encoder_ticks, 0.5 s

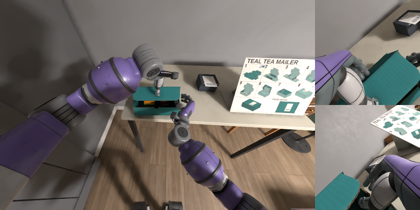R joints 30 15 -36 108 -63 -60 151, 555 -118 116, 93 30 -21, 33 -94 12, 25, tips 15 26 124, 21 66 126, 4 65 125, -13 62 121. L joints 88 20 -60 103 33 -91 52, 554 -9 177, 2 0 -100, -98 20 -2, 52, tips 15 -16 124, 21 -83 126, 4 -82 126, -12 -77 122. Torso joints 421. Base. Head 0 50. Camera 167 0 518, 64 0 -77, 0 -100 0
2392,2218,1643,3276,1336,1367,3762,25,15,26,124,21,66,126,4,65,125,-13,62,121,3046,2273,1363,3223,2427,1013,2645,52,15,-16,124,21,-83,126,4,-82,126,-12,-77,122,421,0,0,2048,2048,2616

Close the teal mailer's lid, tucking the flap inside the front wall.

2346,2275,1643,3373,1411,1373,3686,27,15,28,124,21,65,125,4,65,125,-13,66,122,3046,2273,1362,3225,2427,1012,2645,52,15,-14,124,21,-81,126,4,-80,125,-12,-77,122,421,0,0,2048,2048,2616
